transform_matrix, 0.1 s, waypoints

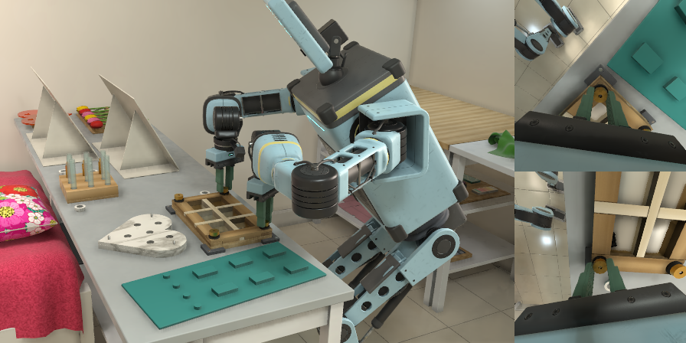R 425 -80 54, 1 0 -100, 84 54 1, 23. L 359 169 53, 0 1 -100, 68 73 0, 23. Base. Camera 708 1622 727, -21 -92 -34, -98 21 3
right matrix: -0.540 0.842 0.013 0.425 0.842 0.540 -0.002 -0.080 -0.009 0.010 -1.000 0.054; gripper: 0.023
left matrix: -0.729 0.685 0.000 0.359 0.685 0.729 0.005 0.169 0.004 0.004 -1.000 0.053; gripper: 0.023
base: 0.000 0.000 0.000

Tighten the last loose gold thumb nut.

right matrix: -0.207 0.978 0.014 0.425 0.978 0.207 -0.001 -0.080 -0.004 0.014 -1.000 0.055; gripper: 0.000
left matrix: -0.439 0.899 -0.002 0.359 0.899 0.439 -0.002 0.169 -0.001 -0.003 -1.000 0.054; gripper: 0.000
base: 0.001 0.000 0.000
